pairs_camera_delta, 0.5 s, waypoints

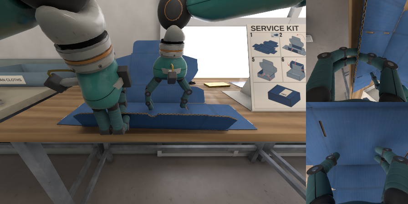R 44 5 374, -1 83 56, -100 -1 0, 86, tips 0 -52 146, 12 50 147, -12 51 147. L -70 38 269, 6 63 77, -2 -77 63, 0, tips 0 9 128, 12 -6 130, -12 -7 130. Base. Head -1 26. Camera 199, 0 -90 -44

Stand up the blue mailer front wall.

R: position x=-1 y=+0 z=+0 rotation rx=+0.0 ry=+0.1 rz=-0.1 grip=+1 thumb thumb_x=+0 thumb_y=+0 thumb_z=+0 index index_x=+0 index_y=+0 index_z=+0 middle middle_x=+0 middle_y=+0 middle_z=+0 | L: position x=-1 y=+0 z=+0 rotation rx=+0.0 ry=-0.1 rz=-0.1 grip=+1 thumb thumb_x=+0 thumb_y=-8 thumb_z=-5 index index_x=+0 index_y=+7 index_z=-4 middle middle_x=+0 middle_y=+7 middle_z=-3 | base forward=+2 left=+70 turn_left=+0.4
